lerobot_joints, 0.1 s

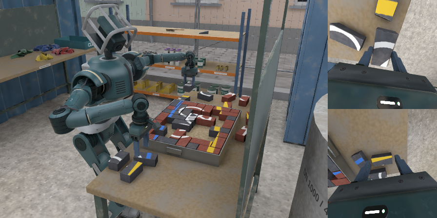R joints 80 73 -70 110 -89 101 37, 407 -360 171, 0 0 -100, 0 -100 0, 68. L joints 118 107 -110 84 -99 95 -113, 259 662 113, 0 0 -100, -100 3 0, 52. Torso joints 361. Base. Camera 907 -1246 811, -37 83 -41, 91 41 0
{"right_j1.pos": 80.0, "right_j2.pos": 72.7, "right_j3.pos": -70.2, "right_j4.pos": 109.7, "right_j5.pos": -89.3, "right_j6.pos": 100.9, "right_j7.pos": 36.7, "right_grip.pos": 62, "left_j1.pos": 117.8, "left_j2.pos": 107.2, "left_j3.pos": -110.3, "left_j4.pos": 84.3, "left_j5.pos": -98.8, "left_j6.pos": 95.2, "left_j7.pos": -113.5, "left_grip.pos": 47, "t1.pos": 360.7, "forward.pos": 0.0, "left.pos": 0.0, "turn_left.pos": 0.0}

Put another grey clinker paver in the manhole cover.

{"right_j1.pos": 79.8, "right_j2.pos": 72.8, "right_j3.pos": -70.3, "right_j4.pos": 109.7, "right_j5.pos": -89.4, "right_j6.pos": 100.6, "right_j7.pos": 36.6, "right_grip.pos": 62, "left_j1.pos": 120.3, "left_j2.pos": 105.1, "left_j3.pos": -107.9, "left_j4.pos": 91.3, "left_j5.pos": -97.7, "left_j6.pos": 101.4, "left_j7.pos": -96.6, "left_grip.pos": 37, "t1.pos": 362.0, "forward.pos": 0.0, "left.pos": 0.0, "turn_left.pos": 0.0}
